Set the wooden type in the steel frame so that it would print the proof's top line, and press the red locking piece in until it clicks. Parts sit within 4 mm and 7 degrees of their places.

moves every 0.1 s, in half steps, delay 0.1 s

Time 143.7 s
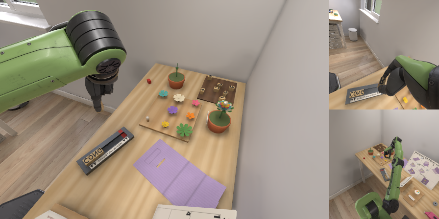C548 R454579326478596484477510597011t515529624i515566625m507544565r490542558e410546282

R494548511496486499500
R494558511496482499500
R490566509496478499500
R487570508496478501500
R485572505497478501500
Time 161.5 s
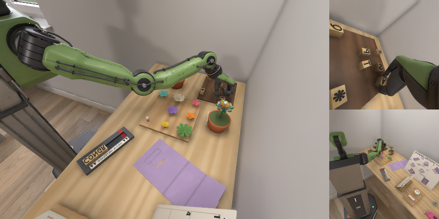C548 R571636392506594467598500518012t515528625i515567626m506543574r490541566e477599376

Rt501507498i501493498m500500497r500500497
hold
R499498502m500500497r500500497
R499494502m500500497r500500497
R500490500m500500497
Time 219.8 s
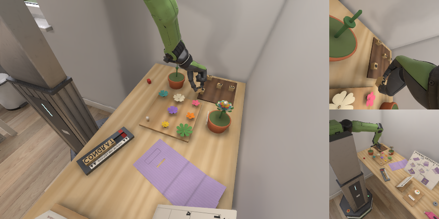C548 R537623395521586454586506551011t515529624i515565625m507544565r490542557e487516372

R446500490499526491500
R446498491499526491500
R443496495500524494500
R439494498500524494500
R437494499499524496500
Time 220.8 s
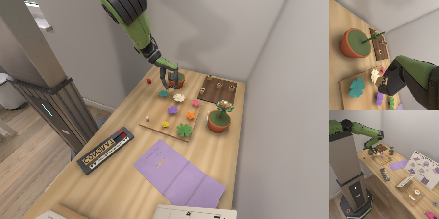C548 R502619396506585448600498509011t515529624i515565625m507544565r490542557e473530362

R413484531506520508500
R424484528506516508500
R443488522504512506500
R460490518502510505500
R477494511
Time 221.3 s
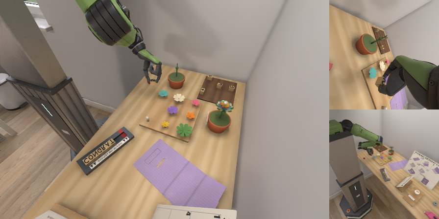C548 R484615403495588452600503495011t515529624i515565625m507544565r490542557e463540360

R490498505
hold
hold
R500500500500500500500
B500500496
B500500486
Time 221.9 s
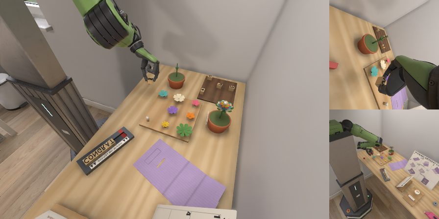C548 R482615403493588452600504494011t515529624i515565625m507544565r490542557e462541360

B500500472
R499500497 B500500459
B500500448
R499500497 B500500439
B500500433
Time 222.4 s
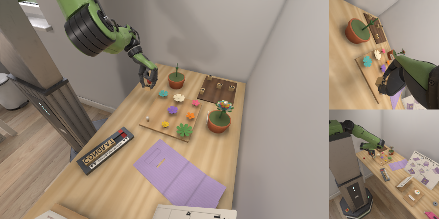C548 R479615386486588454597504477011t515529624i515565625m507544565r490542557e451541346

R498500499 B500500428
B500500425
B500500424
B500500426
B500500430
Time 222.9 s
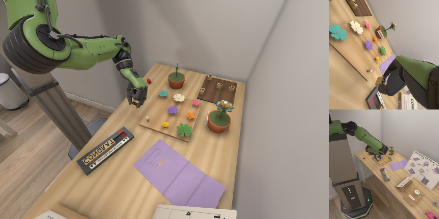C548 R465615357473588460587504451011t515529624i515565625m507544565r490542557e428541327

B500500437
Rt500507498i501492498m500501499r500501500 B500500445
B500500456
B500500468
B500500480
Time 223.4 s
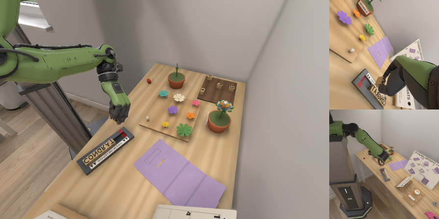C548 R453615341467588465577504436011t515529624i515565625m507545564r490543557e412541319

R502500501
R503500503
hold
hold
hold
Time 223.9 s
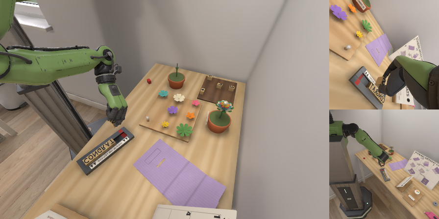C548 R451615340466588466575504435011t515529624i515565625m507545564r490543557e409541318

hold
R501506498
R501512496500502500500
R499518496502502501500
R500522494502502501500
R501524492502502501500
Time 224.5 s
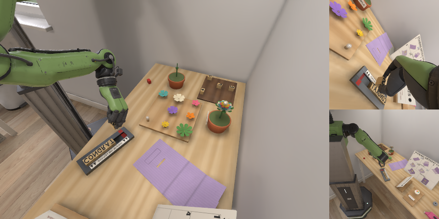C548 R452619339465588468574505433011t515529624i515565625m507545564r490543557e408542319

R499526491502504501500
R499528491502504501500
R498528493502504501500
R498524493502502501500
R498520493502502501500
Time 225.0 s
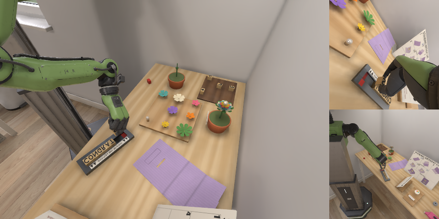C548 R451626337463588470572507431011t515529624i515565625m507545564r490543557e406545320

R498516495
R499512497502502501500
hold
R498502499
hold
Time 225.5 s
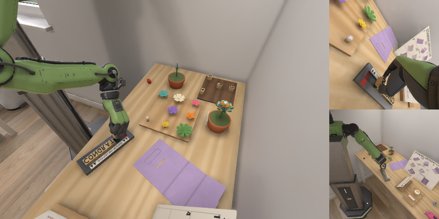C548 R451629336462588472571509430011t515529624i515565625m507545564r490543557e405546322

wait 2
R500502500
R500504500500502500500
R500510500
R499514497502502501500
R499516497
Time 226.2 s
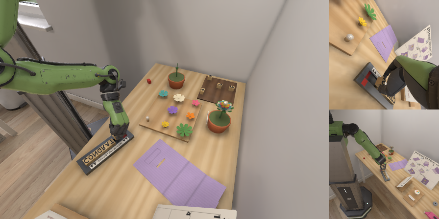C548 R450631336461588473570509430011t515529624i515565625m507545564r490543557e404548323

R499514497502500501500
R500512500502500501500
R500508500
R503506499
R503504499
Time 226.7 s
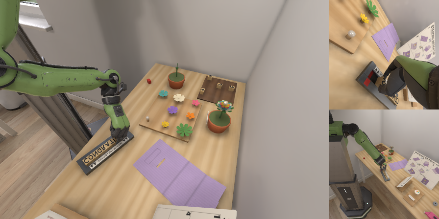C548 R451634335461588474570511429011t515529624i515565625m507545564r490543557e404549324

R503504499
R501502496
R501502496
R501502498
R498504499
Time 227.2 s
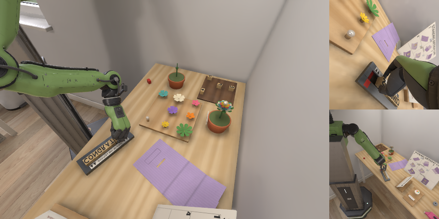C548 R451635334461588474570510429012t514528624i515565625m507545564r490543557e404549324

R496506499503502499500
R495506496
R495506496
Rt502508499
hold
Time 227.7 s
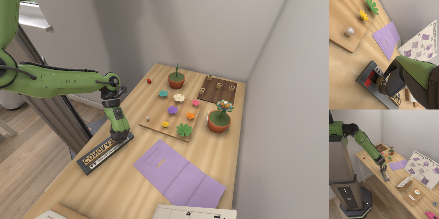C548 R450636334461589475570511429012t514528624i515565625m507545564r490543557e404549324

hold
Rt501504499i501496499
Rt500500499i500501500
Rt500499499i500502500
Rt500498500i500503500
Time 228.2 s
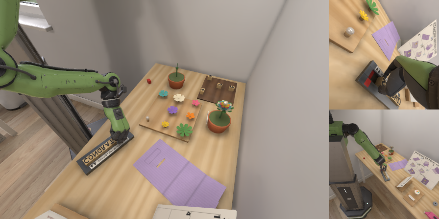C548 R450636334461589475570511429013t515527624i515565625m507545564r490543557e404549324

Rt500497500i500505500
hold
Ri500505501
Rt500499500i500505501
hold
Ri500505501
hold
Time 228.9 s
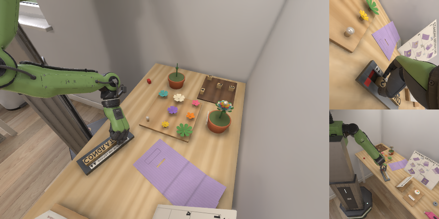C548 R450636334461589475569511429019t514523624i515569625m507545564r490543557e404549324

Ri500505501
Ri500506501
R500498500
R500486500i499506501e500484500
R502470501i500502500e499468502
R502454501i500498500m500499504r500499504e500456500
R500446500i500497500m500499507r500498506e501450496
R500448500i500497500m499499507r500498506e501450496
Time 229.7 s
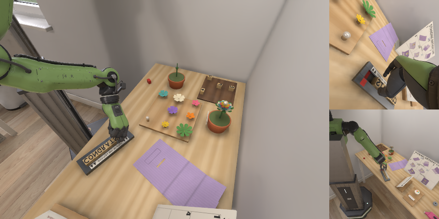C548 R450628334461589475570511429021t514523624i515573626m507544566r490542560e404540323

R500452500m499500506r500499504e501454498
R500454500m500500503r500500503e501454498
R500462500m500500502r500500502e499460502
R500476500e498472506
R500492500m500500501
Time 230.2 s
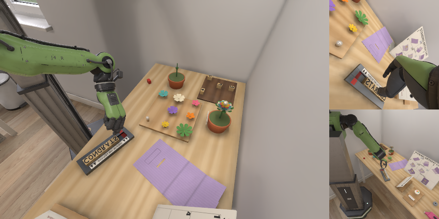C548 R450617334461589475570511429019t514523624i515571626m506543573r490540566e403529324

hold
hold
hold
hold
B500500502
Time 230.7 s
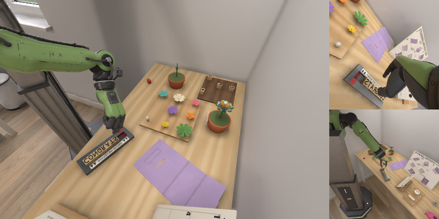C548 R450616334461589476569511429019t514523624i515571626m506543574r490540566e403529324

B500500510
B500500523
R502500501 B500500537
R503500503 B500500549
B500500558
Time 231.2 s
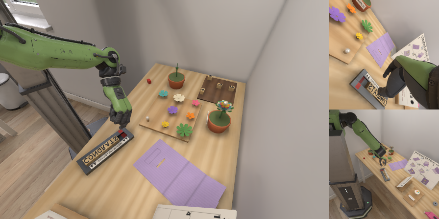C548 R457616340463589473575511435019t514523624i515571626m506543574r490540566e409529326

B500500565
B500500571
B500500575
B500500576
B500500574
